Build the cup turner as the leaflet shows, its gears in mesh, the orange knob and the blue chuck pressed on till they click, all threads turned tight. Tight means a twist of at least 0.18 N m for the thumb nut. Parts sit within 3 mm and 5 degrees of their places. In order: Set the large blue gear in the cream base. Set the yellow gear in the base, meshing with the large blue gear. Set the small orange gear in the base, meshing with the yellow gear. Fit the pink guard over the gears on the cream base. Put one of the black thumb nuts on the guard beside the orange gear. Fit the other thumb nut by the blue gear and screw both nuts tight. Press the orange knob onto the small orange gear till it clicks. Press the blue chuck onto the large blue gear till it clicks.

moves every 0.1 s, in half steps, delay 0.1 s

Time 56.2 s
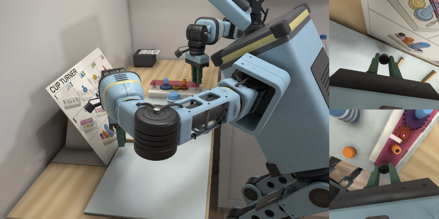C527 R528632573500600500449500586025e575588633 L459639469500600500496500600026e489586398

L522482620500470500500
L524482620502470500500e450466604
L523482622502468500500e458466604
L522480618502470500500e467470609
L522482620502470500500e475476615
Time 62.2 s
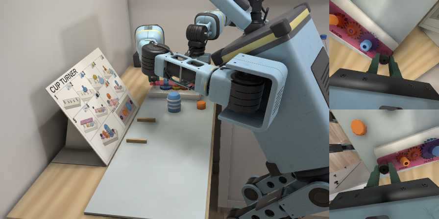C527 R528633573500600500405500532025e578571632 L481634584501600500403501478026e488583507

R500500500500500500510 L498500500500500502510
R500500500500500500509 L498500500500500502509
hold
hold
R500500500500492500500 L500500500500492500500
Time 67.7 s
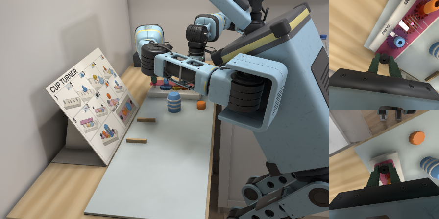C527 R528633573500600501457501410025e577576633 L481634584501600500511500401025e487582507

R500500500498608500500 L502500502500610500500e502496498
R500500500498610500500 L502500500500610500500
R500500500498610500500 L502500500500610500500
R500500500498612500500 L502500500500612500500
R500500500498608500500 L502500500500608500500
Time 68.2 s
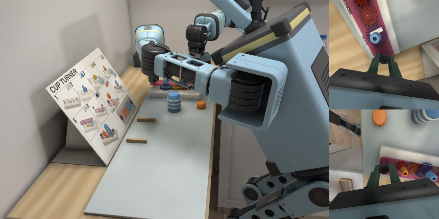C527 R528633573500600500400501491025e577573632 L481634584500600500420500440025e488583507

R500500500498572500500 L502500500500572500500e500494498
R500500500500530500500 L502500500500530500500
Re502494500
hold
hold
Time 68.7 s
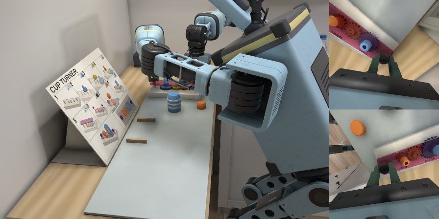C527 R528633573500600500406500534025e578571632 L481634584501600500402501480025e487583507

R500500500500498500510 L502500500500498500510
R500500500500498500509 L502500500500498500509
hold
hold
R500500500500498500500 L498500500500496500500
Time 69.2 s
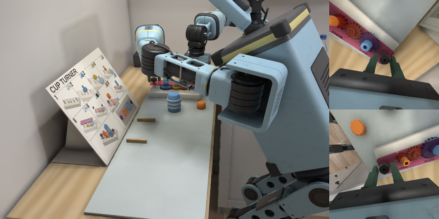C527 R528633573500600500406500533034e578571632 L481634584501600500402501479034e487583507

R500500500500462502500 L498500500500462500500
R500500500500416502500 L500500500500418500500
R500500500500394500500e498512502 L500500500500394500500
R500500500500388500500 L500500500500386500500
R500500500500386500500 L500500500500386500500e502490498
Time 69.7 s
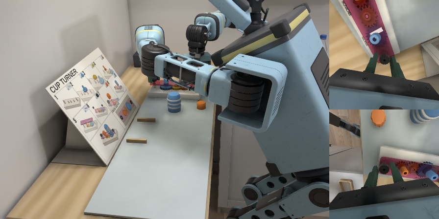C527 R528633573500600500408500462034e577574632 L481634584500600500441500419034e487583507

R500500500500388500500 L500500500500388500500
R500500500500388502500 L500498500500386500500
R500502500500388502500 L500502500502388500500
R500500500500386502500e500510502 L500500500502386500500e498494498
R500500500500386500500 L500500498500386500500
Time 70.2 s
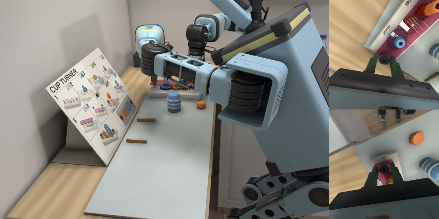C527 R528633573500600500478500402034e577578633 L481634584500600501533501406034e487582507

R500500500500388500500 L500498500500388500500
R500500500500388500500e498510500 L500500500500388500500e502492502
R500500500500386502500 L500502500500386500500
R500500500500386502500 L500498500502386500500
R500500500500386500500e498508500 L500500500502388500500e500494500
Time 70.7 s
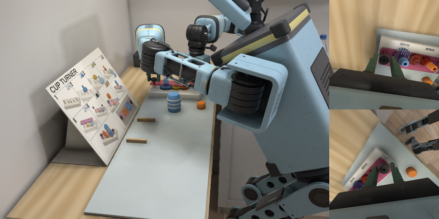C527 R528633573500600500575500434034e576581633 L481634584499600500599501483034e488580507

R500500500500388500500 L500502500500388498500
R500500500500386500500 L500500500500386498500
R500500500500386500500e498510500 L502500500500386500500e502494500
R500500500500386502500 L500500500500386500500
R500500500500388502500 L500500500502388500500
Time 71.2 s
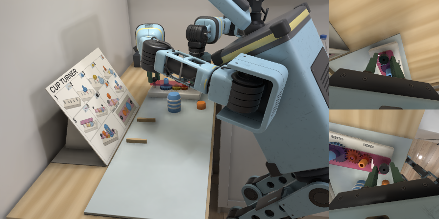C527 R528633573500600500594500534034e576584633 L481634584500600499562501578034e488579507

R500502500500388500500e498508500 L500502500502388500500e498490498
R498500500500386500500 L500500500500386500500
R500498500500386502500 L500498500500386500500
R500500500500386502500e500506500 L500500500500386500500e504492499
R500502500500388500480 L500500500500388500480
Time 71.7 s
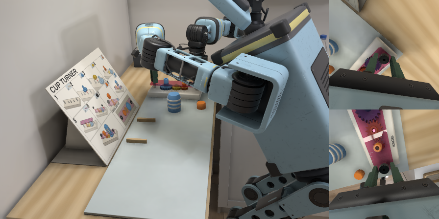C527 R528633573499600500515500599034e576586633 L481634584500600500461500592034e489578507

R500500500502418500500 L500500500500418500500
R500500500500464500500 L500500500502462500500
R500500500500492500500
R500500500 L500500498500500500500
hold
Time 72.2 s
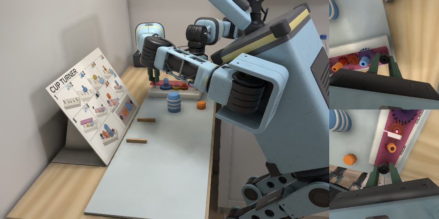C527 R528633573500600500467500595025e575588633 L481634584500600500422500563025e489577507

hold
R500500500500530500500 L500500498500532500500
R500500500500576500500 L500500498498578500500
R500500500500604500500e502486500 L500500498498604500500e500502500
R500500500500612500500 L500500498500612500500
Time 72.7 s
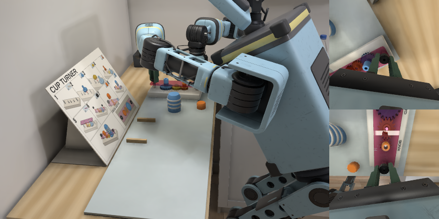C527 R528633573500600500504500600025e575587633 L481634584500600500451500587025e488578507

R500500500500612498500 L500500500498612500500
R500500500500612498500 L498500500498614502500e500504500
R500500500500612498500 L498500500500612500500
R500500500500614498500e502488502 L498500500500612500500
R500500500500614498500 L498500502500614502500e498500500
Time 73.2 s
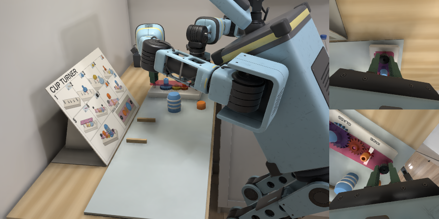C527 R528633573500600500589500545025e576585633 L481634584500600500553500585025e488579507

R500500500500612498500 L498500502500612502500
R500500500500612498500 L498500502500612502500
R500500500498612498500e504486501 L500500502500614502500
R500500500498614498500 L501500504500614502500
R500500500498612498500 L501500504500612502500e502498502
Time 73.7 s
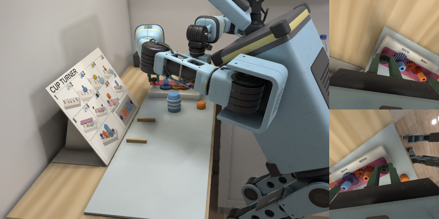C527 R528633573499600500582501443025e576581633 L481634584500600500600500495025e487581506

R500500500498612498500 L501500504500614502500
R500500500498612498500 L503500504500614502500
R500500500498614498500 L503500504500614502500
R500500500498616498500e502488498 L503500504500614502500e500502500
R500500500498612498500 L502500502500612502500
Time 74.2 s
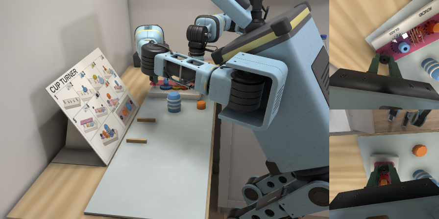C527 R528633573500600501480501402025e577577633 L481634584501600500534500406025e487582507

R500500500498614498500 L504500501500614502500
R500500500498614498500 L504500501500614500500e500500500
R500500500498614500500 L504500501500614500500
R500500500498612500500e506482499 L504500501500614500500
R500500500498612500500 L504500499500612500500
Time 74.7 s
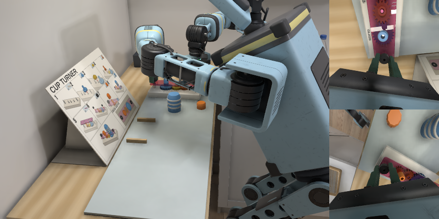C527 R528633573500600501408501461025e577575632 L481634584500600500442500419025e487583507

R500500500498612500500 L504500499500612500500e500496498
R500500500498592500500 L502498500500592500500
R500500500500548500500 L502498500500548500500
L502498498500514500500
hold
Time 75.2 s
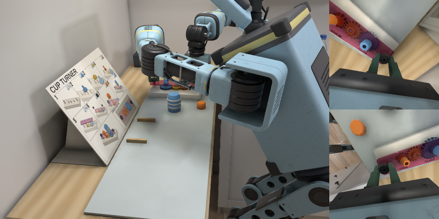C527 R528633573500600500406500533025e578571632 L481634584500600500402501479025e488583507

hold
R500500500500500500510 L502498498500498500510
R500500500500500500509 L502498498500498500509
hold
hold
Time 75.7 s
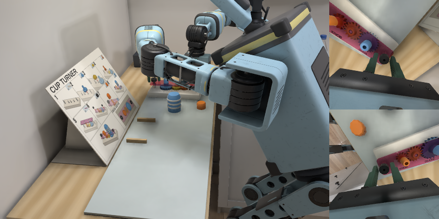C527 R528633573500600500406500534034e578571632 L481634584500600500402500479034e487583507

R500500500500478500500 L500502502500478500500
R500500500500434500500 L500502502500434500500
R500500500500400500500 L500500500500400500500
R500500502500388502500 L500500500500390500500e500496502
R500500500500386502500e500510502 L500500500500388500500
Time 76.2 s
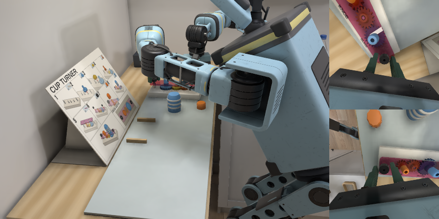C527 R528633573500600500402500480034e577574632 L481634584500600500427500432034e487583507

R500498500500386500500 L500498500500386500500
R500498500500388500500 L500496500502386500500
R500504500500388500500 L500506500502386498500
R500500500500388502500e500506502 L500500500502388500500e498496500
R500500500500386502500 L500498500500388500500
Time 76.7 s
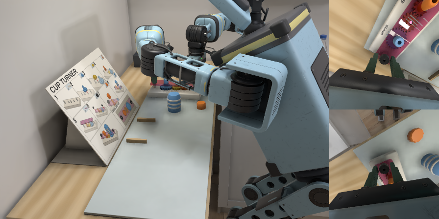C527 R528633573500600500470500405034e577578633 L481634584500600501525501403034e487583507

R500500500500386500500 L500498500500386500500e503492504
R500500500500386500500 L500502500500386500500
R500500500500386502500e498510500 L500500500500386500500
R500500500500386502500 L500500500502386500500
R500500500500386500500 L500500500502386500500e500494500
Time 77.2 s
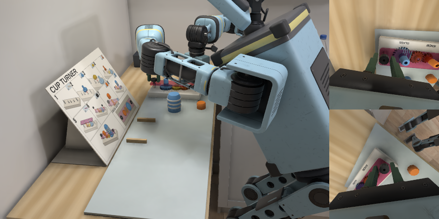C527 R528633573500600500577501436034e576581633 L481634584499600500599501485034e488581507

R500500500500386500500 L500500500500388498500
R500500500500386500500e498508500 L500498500500388500500e505490503
R500500500500386500500 L502502500500386500500
R500500500500388502500 L500500500502386500500
R500500500500388502500e500506500 L500502500502388500500e498496498
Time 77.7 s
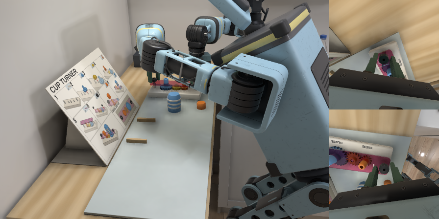C527 R528633573500600500593500537034e576584633 L481634584500600500560500580034e488580507

R500500500500388500500 L500500498500388500500
R500500500500386500500 L500500500500386500500e502492500
R500502500500388500500 L500500500502386500500
R500500500500388502500 L500498500502388500500e502488498
R500500500500386502500e498508498 L500500500500386500500
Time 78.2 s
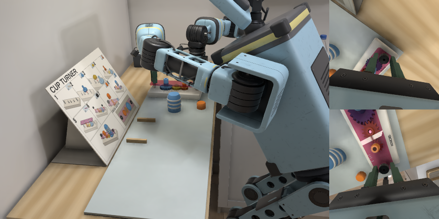C527 R528633573500600500524500597034e576586633 L481634584500600500469500595034e488578507

R500500500502400500480 L500500500500400500480
R500500500500444500500 L500500500502444500500
R500500500500482500500 L500500498500482500500
L500500498
R500500500500514500500 L500500498500516500500
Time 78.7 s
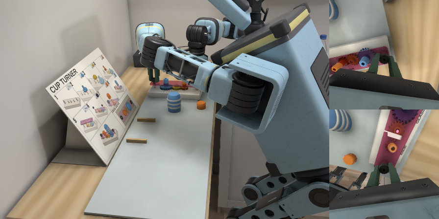C527 R528633573500600500467500594026e575588633 L481634584500600500422500563026e489577507

R500500500500558500500 L500500498500558500500
R500500500500596500500e502490502 L500500498500596500500e496502499
R500500500500610500500 L500500498498610500500
R500500500500614498500e502484500 L498500500498616500500
R500500500500614498500 L498500500498614500500
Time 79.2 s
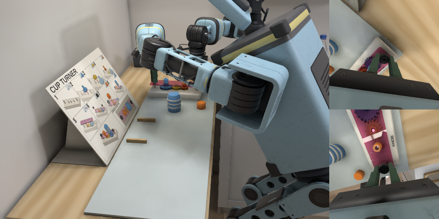C527 R528633573500600500547500588026e576585633 L481634584500600500494500600025e488578507

R500500500500612498500 L498500500498612500500
R500500500500614498500 L498500500498614500500
R500500500500614498500e500488498 L498500502498614502500e500502500
R500500500500612498500 L498500502498612502500
R500500500498614498500 L498500502498614502500
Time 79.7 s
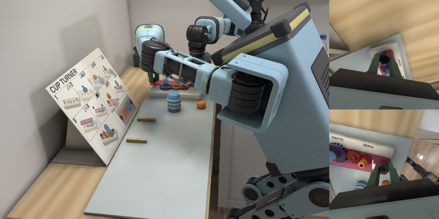C527 R528633573500600501599500513026e576583633 L481634584500600500578499563025e487580506

R500500500498612498500e502486500 L499500504498614502500e505498503
R500500500498612498500 L501500504500612502500
R500500500498614498500 L501500504500614502500
R500500500498614498500 L501500504500614502500
R500500500498614498500e500486498 L501500504500614502500e501502504
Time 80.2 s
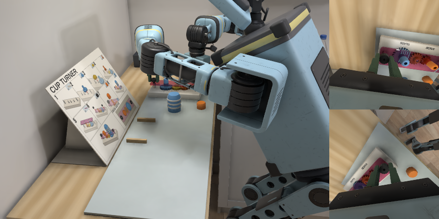C527 R528633573499600501559501419025e576581633 L481634583501600500592499461025e487581507

R500500500498614498500 L503500504500614502500
R500500500498614498500 L503500504500614502500
R500500500498612498500 L503500504500612502500e500502502
R500500500498614498500e504490501 L505500503500614502500
R500500500498614500500 L504500501500614500500
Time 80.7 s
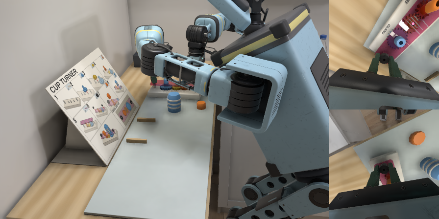C527 R528633573500600501457501410025e577578633 L480634584500600500511500401025e487582507

R500500500498614500500e504484497 L504500501500614500500
R500500500498612500500 L504500501500612500500e500500500
R500500500498612500500 L504500499500614500500
R500500500498614500500 L504500499500616500500
R500500500500606500500 L504500499498606500500
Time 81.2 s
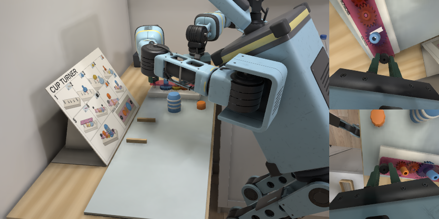C527 R528633573500600500400500504025e577573632 L481634584500600500412500452025e487583507

R500500500500566500500 L504500499498566500500e503498504
R500500500500522500500 L502500498498522500500
R500500500500504500500 L502500498498504500500
hold
hold
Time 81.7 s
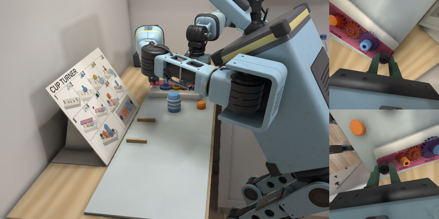C527 R528633573500600500406500534025e578572632 L481634584500600500402501480025e487583507

R500500500500500500510 L502500498498498500510
R500500500500500500509 L502500498498498500509
hold
L500500500500500500500
R500500500500492500500 L500500500500492500500
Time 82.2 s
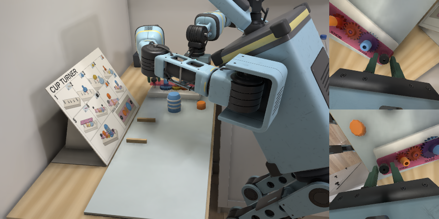C527 R528633573500600500406500534034e578572632 L481634584500600500402500479034e487583507

R500500500500452500500e500500500 L500500500500452500500
R500500500500410500500 L500500502500410500500
R500500500500390500500 L500500502500392500500e502496500
R500500500500386500500 L500500500502386500500
R500500500500388502500e501512504 L500500498502386500500
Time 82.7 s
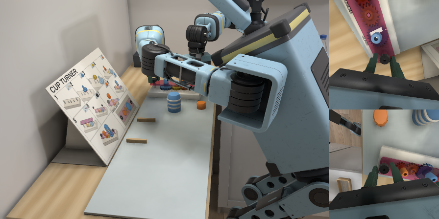C527 R528633573500600500405500468034e577574632 L481635584500600500436500423034e488583507

R500500500500388502500 L500500500500388500500
R500500500500388500500 L500500500500388500500e502490500
R500500500500386500500 L502500500500386500500
R500500500500386502500 L500498500500386500500
R500502500500386502500e500508500 L500502500500388498500
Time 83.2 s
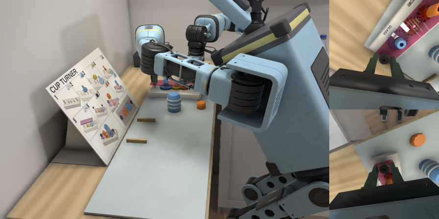C527 R528633573500600500482500402034e577578633 L481634584500600500536500407034e487582507

R500500500500386500500 L500500500502386500500e500492498
R500500500500388500500 L500500500502386500500
R500500500500386502500 L500500500500386500500
R500504500500386500500 L500504500500386498500e500498502
R498498500500388500500e498514502 L500498500500388500500
